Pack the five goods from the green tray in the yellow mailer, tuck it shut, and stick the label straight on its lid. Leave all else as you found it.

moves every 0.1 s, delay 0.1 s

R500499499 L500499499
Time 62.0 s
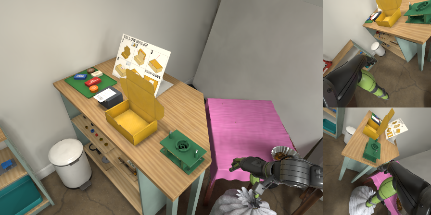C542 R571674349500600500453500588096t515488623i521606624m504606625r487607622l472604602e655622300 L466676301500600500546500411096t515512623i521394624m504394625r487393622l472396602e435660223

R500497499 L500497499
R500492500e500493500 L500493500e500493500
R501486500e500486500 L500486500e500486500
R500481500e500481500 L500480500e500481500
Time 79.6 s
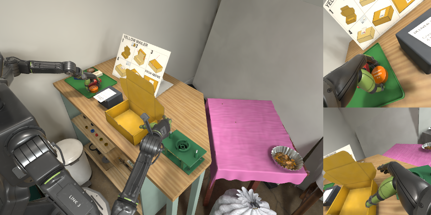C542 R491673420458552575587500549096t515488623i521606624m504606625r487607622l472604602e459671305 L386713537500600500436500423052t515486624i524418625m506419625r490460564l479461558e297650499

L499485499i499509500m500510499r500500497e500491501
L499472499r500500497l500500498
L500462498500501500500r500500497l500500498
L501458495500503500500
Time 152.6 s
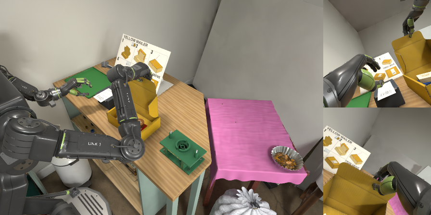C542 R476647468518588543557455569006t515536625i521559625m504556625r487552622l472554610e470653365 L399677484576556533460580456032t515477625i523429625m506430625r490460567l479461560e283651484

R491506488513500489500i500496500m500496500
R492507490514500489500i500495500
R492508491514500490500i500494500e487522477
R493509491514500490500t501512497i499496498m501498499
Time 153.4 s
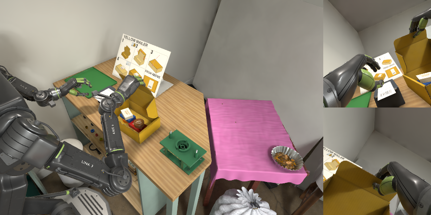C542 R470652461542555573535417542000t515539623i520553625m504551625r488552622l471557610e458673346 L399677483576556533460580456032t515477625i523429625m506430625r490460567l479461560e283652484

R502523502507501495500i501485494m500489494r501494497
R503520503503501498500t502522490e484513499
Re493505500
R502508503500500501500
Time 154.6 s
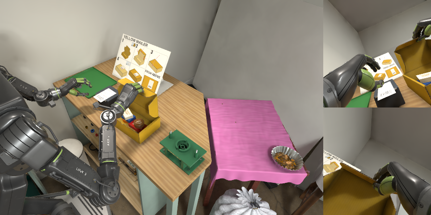C542 R470660460545545577529411535001t515538623i523554625m503555626r487554622l473554609e448680342 L399677483576556533460580456032t515477625i523429625m506430625r490460567l479461560e283652484

R500513499494500505500t500482500i500513499m499521500r500515500l499515501
R500513499494501505500t500477501i499526500m501525498r501527499l499522501
R500512499495501505500t500482500i498524498m503523497r500525498
R500512499495500505500t500492500i497519497m503509498r502516497l500512499
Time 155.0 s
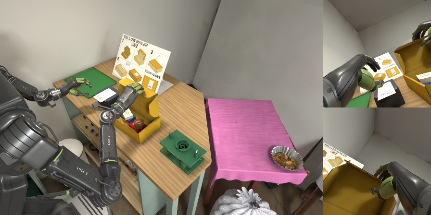C542 R469664460543554573534416542044t515519624i523577625m502579625r488578622l473574610e450679341 L399677484576556533460580456032t515477625i523429625m506430625r490460567l479461560e283652484

R501512499494500505500t500497500i496510498r501508498l500506499
R501512500494500505500i497503500m501496500r501504499
R501513501494500505500i500493502m500493501r500497501
R502514501494500506500i502490502m500491501r499492502
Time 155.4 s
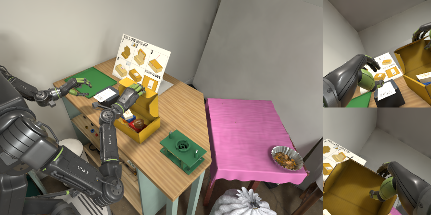C542 R469668459539561569539421547061t515514624i519589623m504590624r489589619l473583609e452678341 L399677483576556533460580456032t515477625i523429625m506430625r490460567l479461560e283652484

R503514502494500506500i501491502m500488501r499492502e508494503
R503514502494500505500i501494501m500486500l500499500
R502512501495500504500i501498500m500484499r499495501
R500508500m500485499r500498500
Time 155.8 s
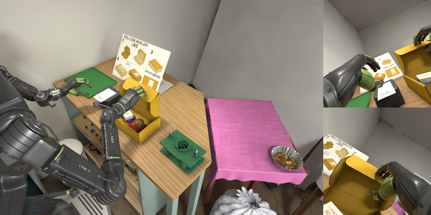C542 R469672460536567565543426552053t515514624i521579626m505584626r488581622l473582609e454676342 L399677484576556533460580456032t515477625i523429625m506430625r490460567l479461560e283652484

R500505498i500501500m500490499
R499504498
R500503498m499498500
Rm499500500
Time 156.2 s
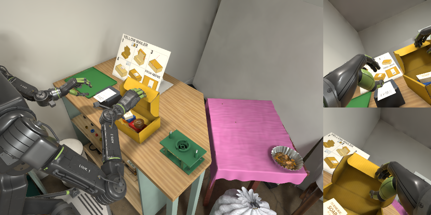C542 R468673459535568564544428553047t515514624i521580625m505573624r488580622l473582609e454676342 L399677484576556533460580456032t515477625i523429625m506430625r490460567l479461560e283652484

Rm499502500
R501502500m500503501
R501499500499501501500m500503501
R501486499494502504500m500503501
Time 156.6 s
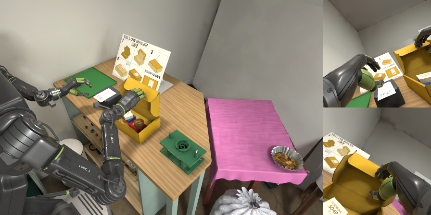C542 R468674459535569564544428554049t515514624i521580625m504576625r488580622l473582609e454676341 L399677484576556533460580456032t515477625i523429625m506430625r490460567l479461560e283652484

R501473499487502507500m500503501
R501467500484502508500
R500466500484502508500m500503500e524470534
R502468502484502508500
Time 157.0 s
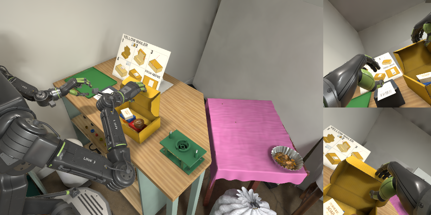C542 R469663459529582549553444564050t515514624i521580625m504579626r488580621l473582609e462669350 L399677484576556533460580456032t515477625i523429625m506430625r490460567l479461560e283652484

R506470505484502508500m500501500
R508472507484502508500
R510473509485502508500m500499500
R513481514488501506500
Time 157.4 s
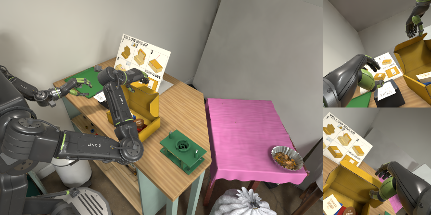C542 R471651461519595526560468573051t515514624i521580625m504580626r488580621l473582609e468655367 L399677484576556533460580456032t515477625i523429625m506430625r490460567l479461560e283652484

R517491519492501504500
R519501520496501502500
R517505517
R510504510
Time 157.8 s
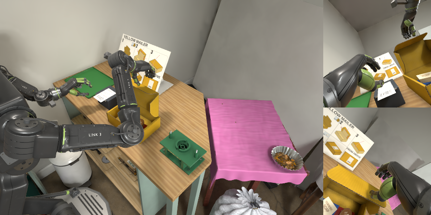C542 R478649469513598515563480575051t515514624i521580625m504579625r488580621l473582609e469646379 L399677484576556533460580456032t515477625i523429625m506430625r490460567l479461560e283652484

R504501504
R501500500
hold
hold
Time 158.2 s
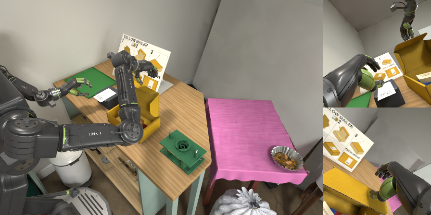C542 R480650471513598516563479575051t515514624i521580625m504579625r488580621l473582609e468646380 L399677484576556533460580456032t515477625i523429625m506430625r490460567l479461560e283652484

hold
R496506495500501500500
R492513490
R487515485500501500500e501510487
R484513480
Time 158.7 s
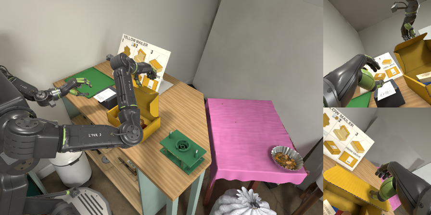C542 R478653470514598516563479575051t515514624i521580625m504579625r488580621l473582609e468649378 L399677484576556533460580456032t515477625i523429625m506430625r490460567l479461560e283652484

R482512479
R482512479
R482514479
R483516479
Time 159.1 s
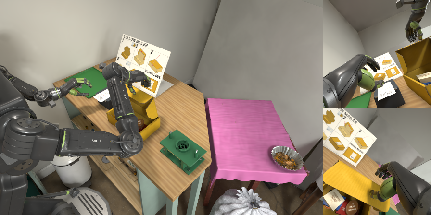C542 R471658461514598516564479574049t515515624i521580625m504579625r488580621l473582609e468654371 L399677484576556533460580456032t515477625i523429625m506430625r490460567l479461560e283652484

R484517480
R485521481t500499501
R486526483t500499501m500501501
R488530485498500502500m500504503
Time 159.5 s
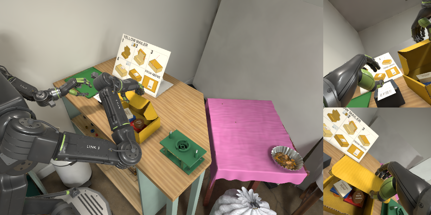C542 R463664453515597517564477574049t515514624i521580625m504576623r488580621l473582609e467659364 L399677483576556533460581456032t515477625i523429625m506430625r490460567l479461560e283652484

R490532488t500501500m500507504
R493530489m500509504
R495523488m500508503
R498517487500500501500m499506502
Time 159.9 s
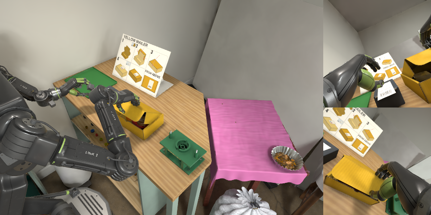C542 R459676447515598516564479574050t515514625i521580625m504578625r488580621l473582609e464665356 L399677484576556533460580456032t515477625i523429625m506430625r490460567l479461560e283652484

R500510491m499505501
R501504496
hold
Rm499502500
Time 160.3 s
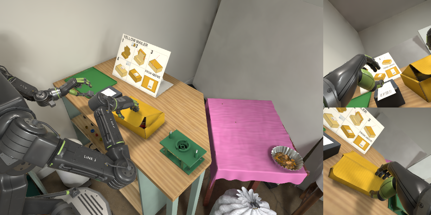C542 R458681443514598516564479574052t515514625i521580625m504582626r488580621l473582609e463667351 L399677484576556533460580456032t515477625i523429625m506430625r490460567l479461560e283652484

R501500499m499502500
Rm500501500
R503500500501500500500t500505500i500495500r500495500l500493500
R513501509505497496500m500499500e503496493
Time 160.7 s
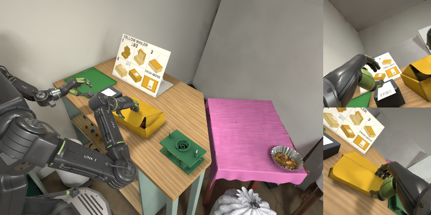C542 R458681443514598516564479574051t515514625i521579625m504581626r488579621l473582609e463667351 L399677484576556533460580456032t515477625i523429625m506430625r490460567l479461560e283652484

R522503516509495492500t500505500i500499500r500495500l500494500
R517504512512497490500t500505500i500501500m500501500r500495500l500496500
R505504503513499490500t500505500i500502500
R499504498513500490500t500507499i500495500m500497500r500498500l500500501
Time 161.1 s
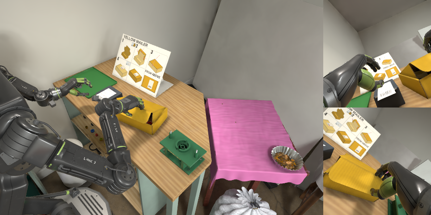C542 R465682449524592530557461572043t515521625i521577625m504580625r488572622l473573609e463667347 L399677484576556533460580456032t515477625i523429625m506430625r490460567l479461560e283652484

R498504497513500491500t500507498i500493499m500495499r500499500l500500501
R497505498514500491500l500499500
R497506498513500490500t500503499i500494499m500497500
R497506497511499491500t500502500i500496500
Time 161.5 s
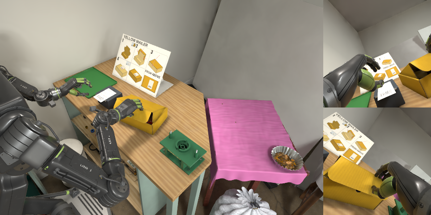C542 R465684449537580547550440563030t515528623i521572625m504575624r488571621l473572609e457672339 L399677484576556533460580456032t515477625i523429625m506430625r490460567l479461560e283652484

R497506497510500493500t500503500i500497500m500498500
R498507497508500494500t500504499i500496500m500497500e489507491
R497508497506500496500t500505499i500495500m500496500
R497508497t501505499
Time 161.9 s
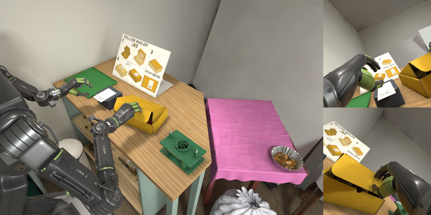C542 R465687448545569557542427554023t515532623i521568625m504572625r488571621l473572609e452676333 L399677484576556533460580456032t515477625i523429625m506430625r490460567l479461560e283652484

R496507497500500500500t500491502i500503500
R497506497497500502500
R498506496496500503500i500505501
R499503498497500502500i500503501
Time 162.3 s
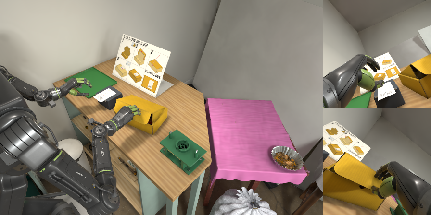C542 R463690446544570556543429555029t515526624i521570625m504570625r488571621l473572609e450677331 L399677484576556533460580456032t515477625i523429625m506430625r490460567l479461560e283652484

R500501499498500501500
hold
hold
R502494501500497500500t500505500i500495500m500496500r500495500l500495500
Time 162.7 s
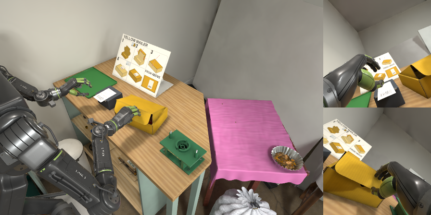C542 R463691446543572555544430557031t515524624i521572626m504570625r488571621l473572609e450677331 L399677484576556533460580456032t515477625i523429625m506430625r490460567l479461560e283652484

R504489501500494500500i500494500
R504488502501493500500i500494500m500496500r500495500
R503490503501494500500t500503499i500497499m500499500
R502491503501494499500t500509498i500495499m500498500
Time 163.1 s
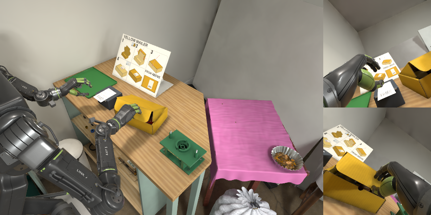C542 R464687447539571558539430560022t515529624i521566626m504566625r488565622l473567609e454674330 L399677484576556533460580456032t515477625i523429625m506430625r490460567l479461560e283652484

R502491502502494499500t501514496i500493498m500497499
R502492502502496499500t501510497
R502492502t500504499
R502492503501500499500t500497501i500501500
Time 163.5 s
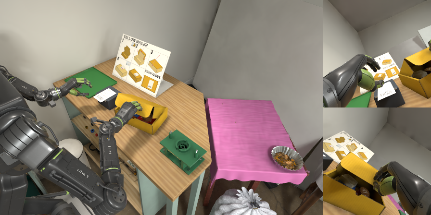C542 R465683449535569563534428561004t516542621i521559624m504563624r488565622l473567609e456670329 L399677484576556533460580456032t515477625i523429625m506430625r490460567l479461560e283652484

R502493503501500499500t499494502i500502501m500500501
R501496501t499486504i500505502m500502501
R500498500501500500500t498486503
Rt499487503
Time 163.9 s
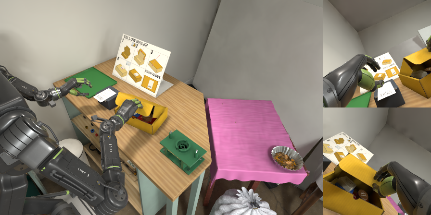C542 R466681450536569563533427560015t516533624i521562625m504564625r488565622l473567609e457670330 L399677484576556533460580456032t515477625i523429625m506430625r490460567l479461560e283652484

Ri500501500
Rt500499500
Rt500504499
Rt500505499
Ri500501500
Rm500499501
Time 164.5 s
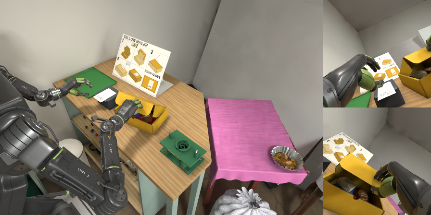C542 R466681450536568564533427559021t515528625i521564625m504565625r488565622l473567609e457670330 L399677484576556533460580456032t515477625i523429625m506430625r490460567l479461560e283652484

Rt500501500
R499500500
hold
Ri500499500
Rm500501500
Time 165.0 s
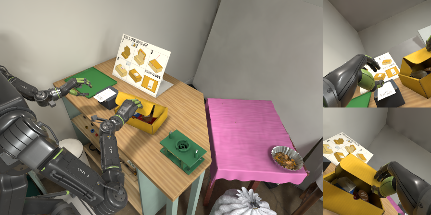C542 R466681450536568564533427559020t515529625i521565625m504564626r488565622l473567609e457671330 L399677484576556533460580456032t515477625i523429625m506430625r490460567l479461560e283652484

R500498500501500499500t500489500i500511500m500509499r500510500l500511500
R500496500504500498500t500482500i500519500m500518499r500517500l499518500
R500496500504500498500m500519500l500515500
R500497500m500519499r500510500e501499500
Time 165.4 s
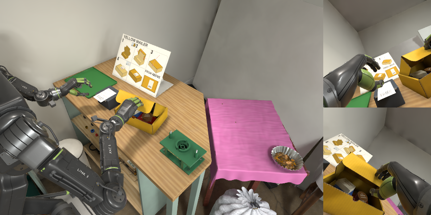C542 R466680450537565566532424557046t515516625i521578626m504576625r488577622l472582610e456671330 L399677484576556533460580456032t515477625i523429625m506430625r490460567l479461560e283652484

R501497501m500514499r500504500l500502500
R501496502
R501496502m500496501
R501497502498500501500m500491502
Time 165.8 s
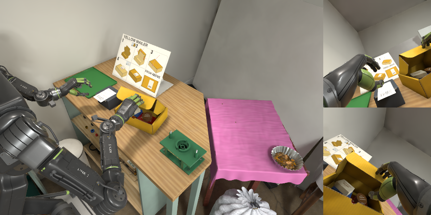C542 R466679451538565566532424556062t515511625i521583625m504593624r488583622l472586609e456671330 L399677484576556533460580456032t515477625i523429625m506430625r490460567l479461560e283652484

R502497503494500503500m500492501
R503498504491500505500
R504499505488500507500m500498500
R504500506485500508500
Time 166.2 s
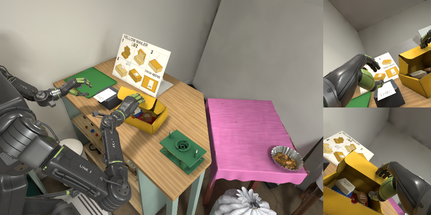C542 R467678453534573560536432563058t515511625i521583625m504583625r488583622l472586609e460668334 L399677483576556533460580456032t515477625i523429625m506430625r490460567l479461560e283652484

R504501506484500509500
R503501506484500509500
R503502505484499509500
R503503504484499509500e513481522
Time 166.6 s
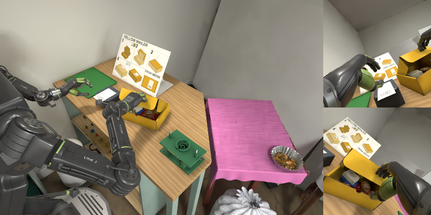C542 R469679455523589540544454577057t515511625i521583625m504583625r488583622l472586609e467660342 L399677484576556533460580456032t515477625i523429625m506430625r490460567l479461560e283652484

R502503503485500508500
R501502503487500507500
R501501502491500505500
R500501500495500502500
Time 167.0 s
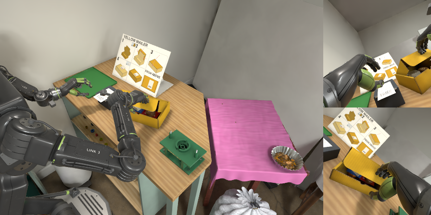C542 R469681456512597521547476585056t515511625i521581625m504583625r488583622l472586609e472654351 L399677484576556533460580456032t515477625i523429625m506430625r490460567l479461560e283652484

Ri501502500
hold
R500499500i501503500
hold
hold
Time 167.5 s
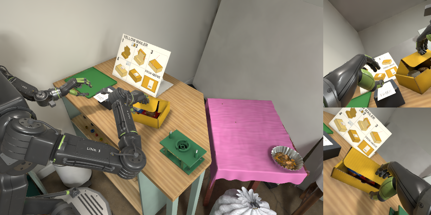C542 R469682456511598518548479585056t515511625i521581625m504583625r488583622l472586609e472653353 L399677484576556533460580456032t515477625i523429625m506430625r490460567l479461560e283652484

hold
R500495500t500488500i500515500m500512500r500512500l501507499 L509501495496498503500t500496499m500502499l500500499
R500489501t500485500i499520499m500516500r500514500l500510497 L518503489492496507500t501487497i500505499m500506498r500500498l500500498
R502485503i499519498r500512500 L523503486490495509500t500496500i500501500m500501500r500500499l500500499
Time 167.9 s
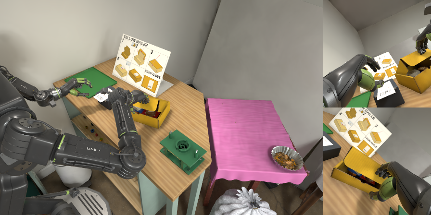C542 R469681456511598518548479585062t515508625i522585626m504586625r488586622l473588609e472653354 L401677483575558533459579453031t515476624i523429625m506430625r490460567l479461560e285653485

R503483504i500514498l500506498 L524504486489495510500t501490498i500505499m500504499r500500498l500500499
R503481506498499501500l500503499 L524504486489495510500t499504501i500502501m500500501r500500501l500500501e541520502
R504479508497498501500i500504499l500502499 L524504486489494510500t500497499i500502500m500503500r499500500l501500500e545518501
R506478510498497501500l500501499 L524505486489494510500t499506502i500500501m500499501r500500501l501500501
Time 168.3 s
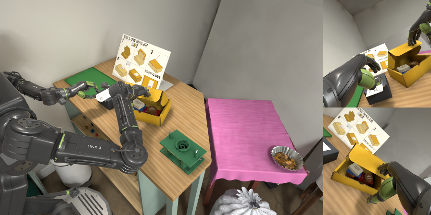C542 R470674458510598517547480586092t515496625i521608623m504598625r488598622l473598606e473649357 L411680477563573527453563438018t516467623i523434625m506434624r490460565l478461559e300663485

R507478511498497501500i500493502 L524504487489495510500
R507479512497497501500i500491502l499503499 L524504487490495510500t500504501
R508480514496496501500 L524504488491495509500
R509481516496496501500 L524504490491496508500e542504493
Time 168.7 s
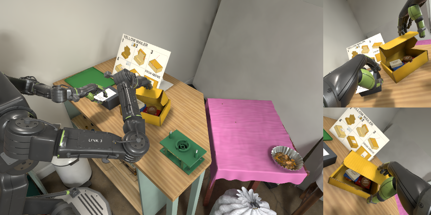C542 R473665464507599513543485589090t515496625i521602625m504598625r488598622l473596606e474643364 L422683471549585519451545425023t515472625i523434626m506434625r490460566l479461560e321670483

R510481517497496501500i500499500 L524504492490496508500e540501493
R511477514496495502500 L525504492491495508500e539501490
R512473508495495502500 L524504492492495507500
R515471503496495501500 L524504493492496507500
